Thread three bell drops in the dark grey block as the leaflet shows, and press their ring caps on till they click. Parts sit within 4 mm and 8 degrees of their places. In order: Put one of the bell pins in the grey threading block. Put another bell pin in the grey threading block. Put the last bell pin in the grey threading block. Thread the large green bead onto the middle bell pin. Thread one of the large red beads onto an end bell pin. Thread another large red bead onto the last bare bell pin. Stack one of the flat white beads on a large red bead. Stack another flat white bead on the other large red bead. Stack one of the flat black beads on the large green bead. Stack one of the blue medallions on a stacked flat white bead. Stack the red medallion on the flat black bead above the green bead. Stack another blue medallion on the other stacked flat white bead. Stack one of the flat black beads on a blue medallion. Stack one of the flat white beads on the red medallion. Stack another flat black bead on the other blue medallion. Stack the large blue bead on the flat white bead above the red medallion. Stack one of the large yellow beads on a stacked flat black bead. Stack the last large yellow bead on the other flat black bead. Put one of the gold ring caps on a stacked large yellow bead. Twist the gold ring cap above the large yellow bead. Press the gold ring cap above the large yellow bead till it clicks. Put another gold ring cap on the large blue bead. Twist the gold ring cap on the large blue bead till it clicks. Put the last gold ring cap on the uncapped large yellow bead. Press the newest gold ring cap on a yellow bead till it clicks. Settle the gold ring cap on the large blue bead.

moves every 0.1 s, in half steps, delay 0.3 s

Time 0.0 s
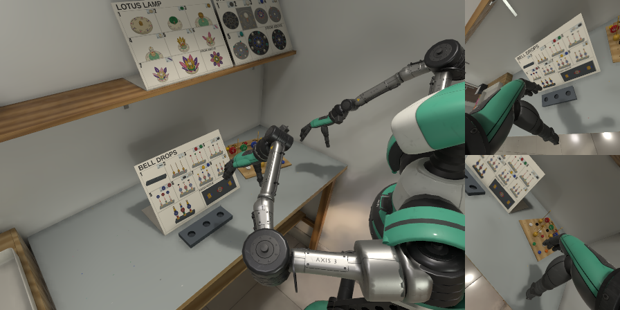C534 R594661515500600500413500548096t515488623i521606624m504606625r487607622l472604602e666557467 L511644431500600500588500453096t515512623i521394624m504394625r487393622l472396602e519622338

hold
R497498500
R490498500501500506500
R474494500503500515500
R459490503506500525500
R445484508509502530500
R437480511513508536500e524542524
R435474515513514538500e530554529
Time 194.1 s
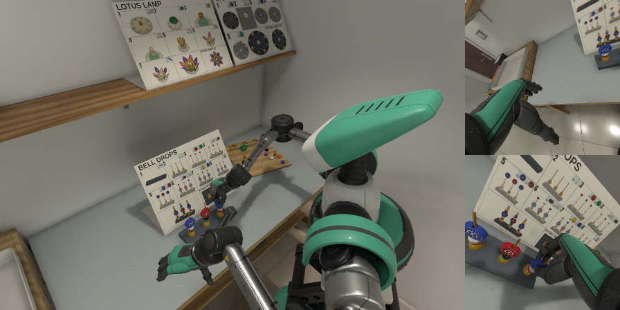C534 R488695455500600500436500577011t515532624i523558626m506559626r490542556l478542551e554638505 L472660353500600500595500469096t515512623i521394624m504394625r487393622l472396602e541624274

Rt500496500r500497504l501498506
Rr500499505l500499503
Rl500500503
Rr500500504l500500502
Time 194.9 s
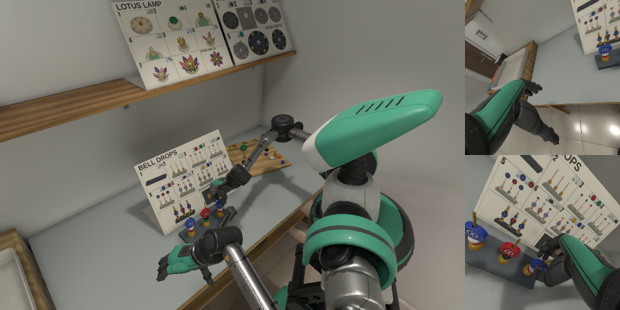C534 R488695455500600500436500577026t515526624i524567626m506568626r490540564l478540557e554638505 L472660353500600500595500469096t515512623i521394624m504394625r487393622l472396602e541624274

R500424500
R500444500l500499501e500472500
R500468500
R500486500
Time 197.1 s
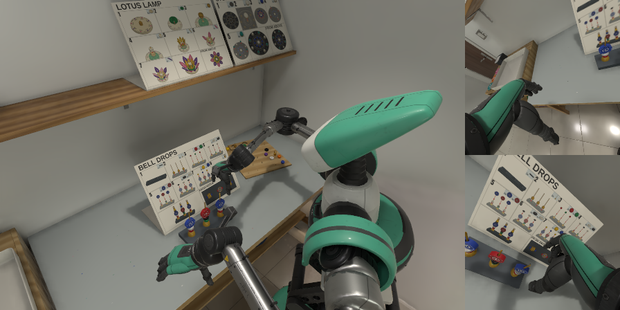C534 R491678460500600500437500578052t515503624i515596626m506543575r490540566l479539559e557631508 L472660353500600500595500469096t515512623i521394624m504394625r487393622l472396602e541625274

R556520594500506500500t501511491i501490486
R556520594500506500500t500504497i501490491
R558520596t500504499i500497497
R556520597502504499500t500503500i500496500
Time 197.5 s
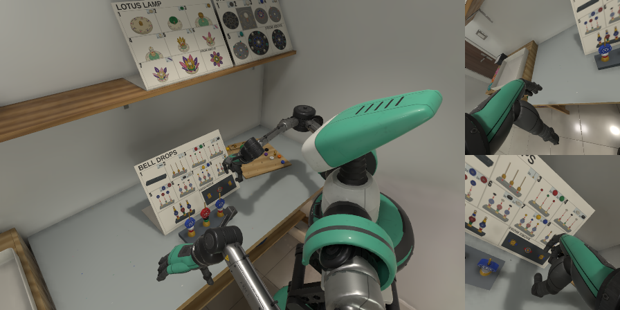C534 R503682480500600500440500580031t516516608i516580613m506543575r490540566l479539559e577633518 L472660353500600500595500469096t515512623i521394624m504394625r487393622l472396602e542625274

R553520597502506499500t500501500i500498500m500500499
R553520597500506500500t500502499i501496499m500500497r500500498l500501498
R553520597500506500500t500501500i500499500m501500500r499500500l501500500
R553520597500506500500t500500499i500498500
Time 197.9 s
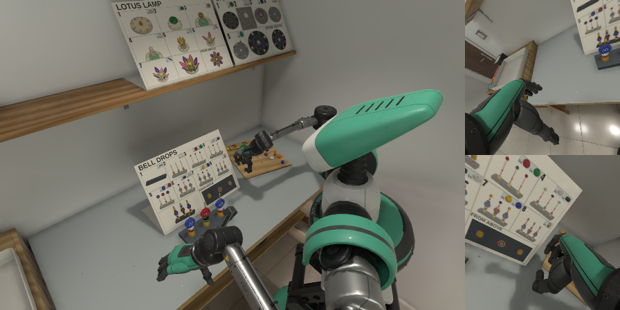C534 R514687500500600500442500582022t516521607i516573608m506543575r490540566l479539559e602635521 L472660353500600500595500469096t515512623i521394624m504394625r487393622l472396602e542624274

R552520598502506499500t501500500i500500501m500500502r500500501l500500501e571500478
R550520600503506500500e564502479
R547520599t500500501i500501500e552504478
R546518601501504502500
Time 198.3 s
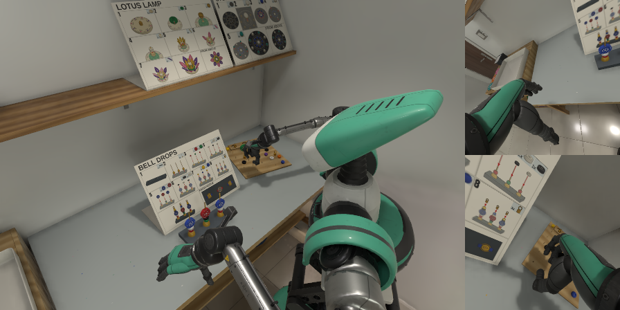C534 R525691520500600499446501584020t516522606i517571608m507543574r490540566l479539559e621634518 L472660353500600500595500469096t515512623i521394624m504394625r487393622l472396602e542624274

R549522601500506500500
R546520601500506500500
R542520602500506500500
R542520602500506500500
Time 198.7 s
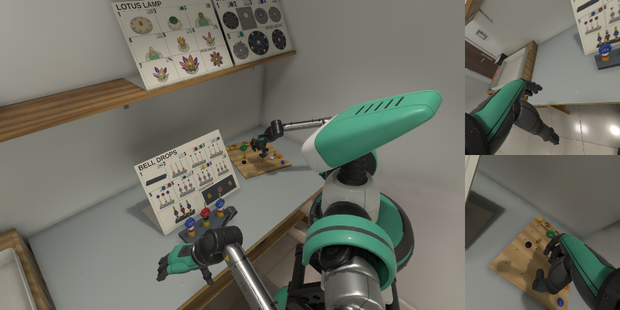C534 R535696541500600500449500586020t517522607i517572608m506543575r490540566l478539559e632634514 L472660353500600500595500469096t515512623i521394624m504394625r487393622l472396602e541625274

R542522602500506500500e497506503
R540524600503506500500
R534530590503504500500
R531538574502504499500
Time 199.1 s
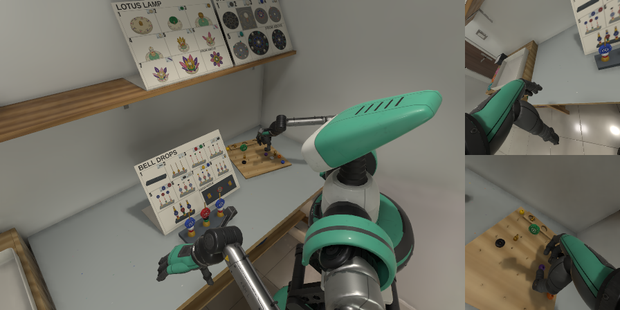C534 R544700563500600499452501588020t517522607i517572608m506543575r490540566l478539559e635634513 L472660353500600500595500469096t515512623i521394624m504394625r487393622l472396602e541625274

R517536546
R508530522501502502500
R502516506
hold
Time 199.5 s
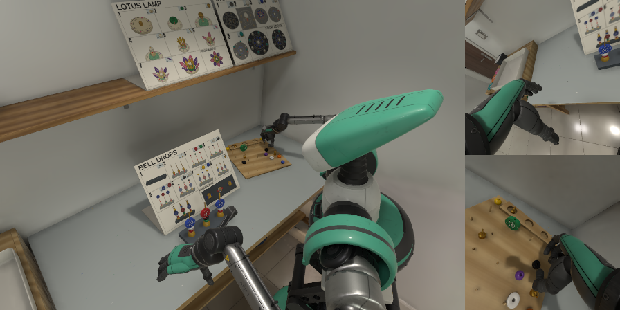C534 R551707581501600499455501589020t517522607i517572608m506543575r490540566l478539559e631635514 L472660353500600500595500469096t515512623i521394624m504394625r487393622l472396602e542624274

R499500498
hold
hold
hold
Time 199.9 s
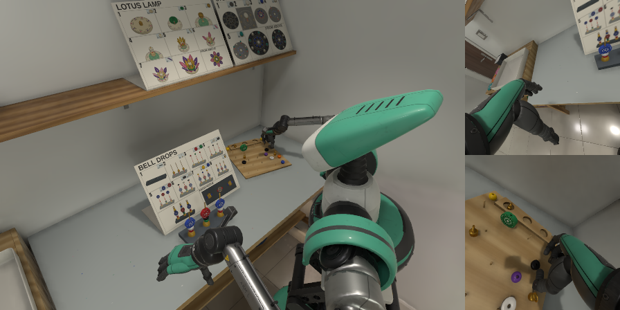C534 R551710582500600500455500590020t517522607i517572608m506543575r490540566l478539559e630635515 L472660353500600500595500469096t515512623i521394624m504394625r487393622l472396602e542624274

R500502500
R500506500
R500510500
R500512500
R502512499
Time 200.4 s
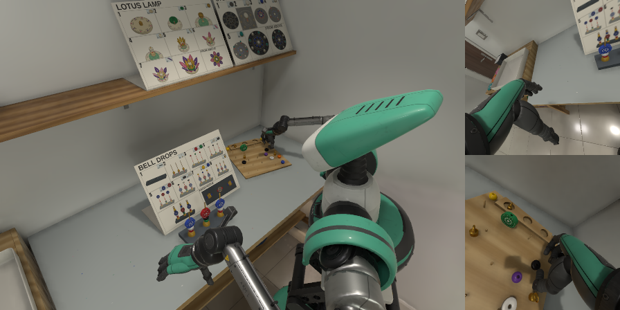C534 R551711582500600500455500590020t517522607i517572608m506543575r490540566l478539559e630635515 L472660353500600500595500469096t515512623i521394624m504394625r487393622l472396602e541624274

R502510499
R500510500
R498510501
R500512500
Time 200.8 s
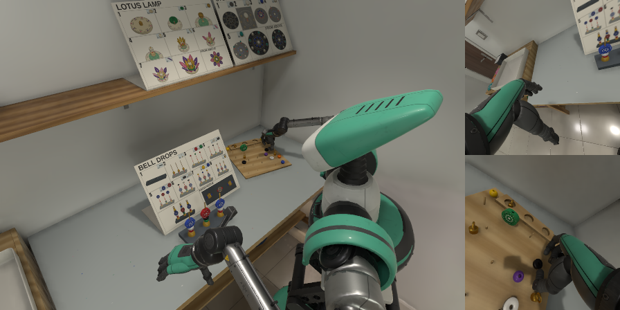C534 R551713582500600500455500590020t517522607i517572608m506543575r490540566l478539559e629635515 L472660353500600500595500469096t515512623i521394624m504394625r487393622l472396602e541624274

R502512499
R502512499
R500510500
R500510500
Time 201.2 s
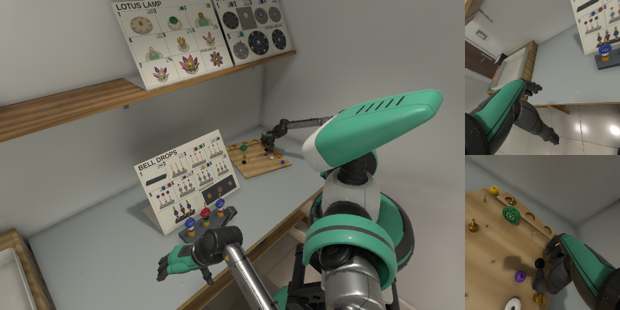C534 R551716582500600500455500590020t517522607i517572608m506543575r490540566l478539559e628635516 L472660353500600500595500469096t515512623i521394624m504394625r487393622l472396602e542624274

R500510500
R500510500
R498508501
R500506500
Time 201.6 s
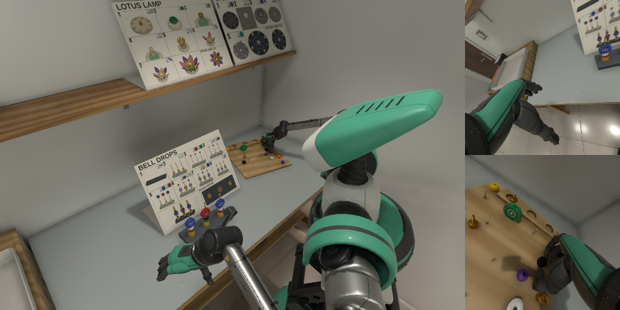C534 R551718582500600500455500590020t517522607i517572608m506543575r490540566l478539559e627635516 L472660353500600500595500469096t515512623i521394624m504394625r487393622l472396602e542624274

R500500500
hold
hold
hold
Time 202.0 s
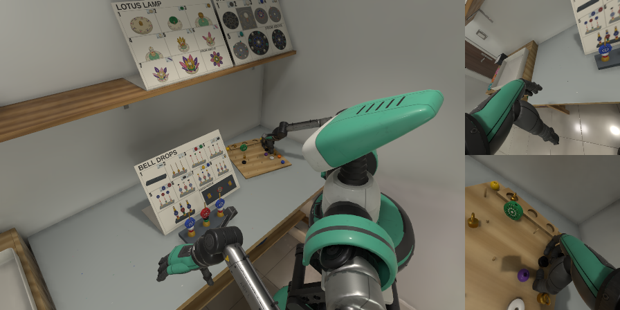C534 R551719582500600500455500590020t516522606i517572607m506543575r490540566l478539559e626635516 L472660353500600500595500469096t515512623i521394624m504394625r487393622l472396602e542624274

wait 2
R501498502
Rt501500499
hold
Rt500500499
Rt500500501
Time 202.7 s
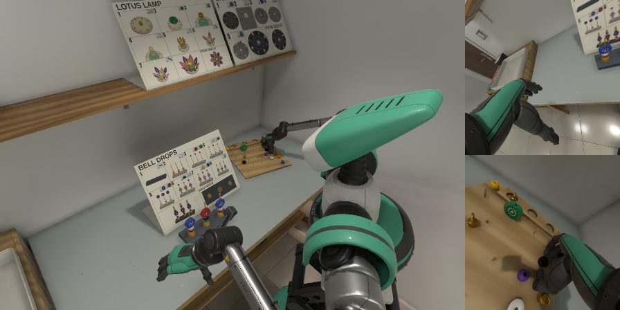C534 R551719582500600500456500590020t517522607i517572608m506543575r490540566l478539559e627635516 L472660353500600500595500469096t515512623i521394624m504394625r487393622l472396602e541624274

hold
R501500502t500502501i500497500
Rt500505500i500495500
R500500500
Ri500495500
Rt500502500i500495500
Ri500495500
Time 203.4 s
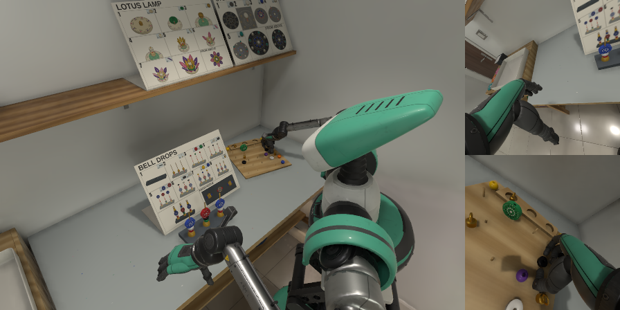C534 R552719583500600500456500590017t517524607i517569608m506543575r490540566l478539559e627635516 L472660353500600500595500469096t515512623i521394624m504394625r487393622l472396602e541624274

Rt501502500i501495500
Rt500499499i500499499
Rt500502499i500498499m500500498r500500499l501500499
Rt500504498i501496498m500500497r500500497l501500497
